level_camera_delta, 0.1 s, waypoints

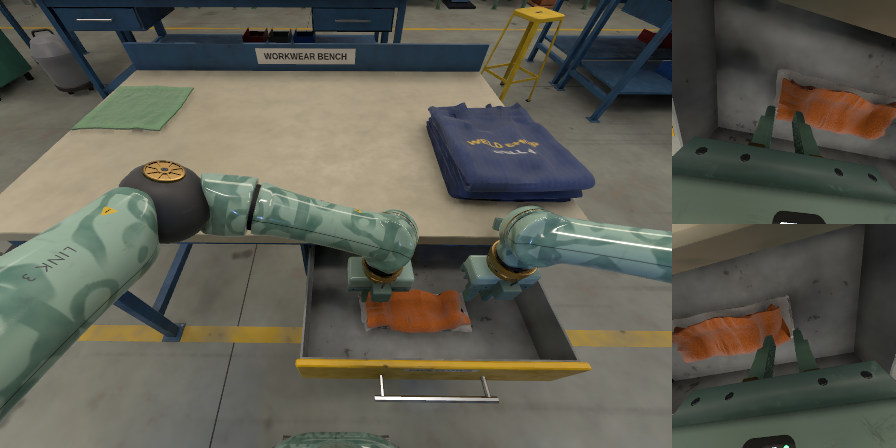R 292 531 234, -1 100 0, 100 1 1, 26. L 76 533 232, -1 100 1, 100 1 -1, 25. Base. Head 0 52. Camera 1265, 0 78 62, 100 0 0

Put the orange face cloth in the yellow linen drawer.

R492517501501500500490 L502518499500499500490 B500499500 E500498
